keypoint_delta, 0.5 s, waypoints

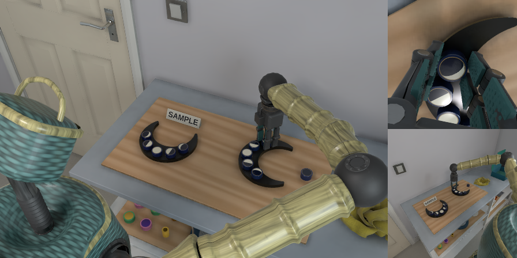R 214 1045 1033, 0 100 0, 38 0 -93, 34. Camera 1090, -3 69 72, 100 4 0

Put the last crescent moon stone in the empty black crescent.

R500503500490500524510500478
